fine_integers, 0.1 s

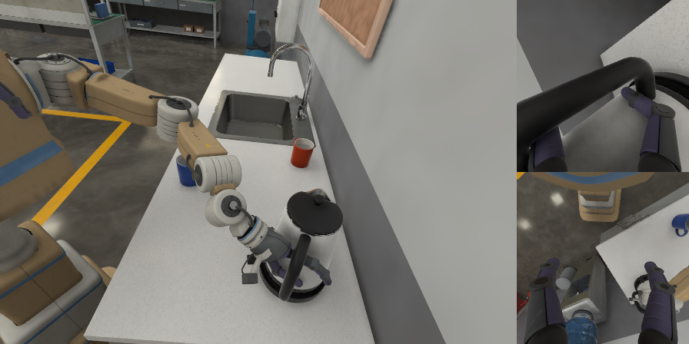R 279 56 1333, 0 0 -100, 0 100 0, 126, tips 0 -74 146, 0 74 147. L 720 330 1032, 81 20 -56, -57 -1 -82, 63, tips 0 36 145, 0 -44 147. Camera 730 37 1527, -37 67 -64, 83 56 10
27893,5597,133329,-2,-31392,34,12610,0,-7437,14613,0,7362,14675,72007,33011,103247,-16766,14928,-6761,6339,0,3604,14544,0,-4395,14662

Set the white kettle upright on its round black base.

27866,5588,133337,-4,-31405,15,12610,0,-7436,14613,0,7360,14675,71923,33011,103439,-16726,15030,-6548,11762,0,7388,14048,0,-6092,14244
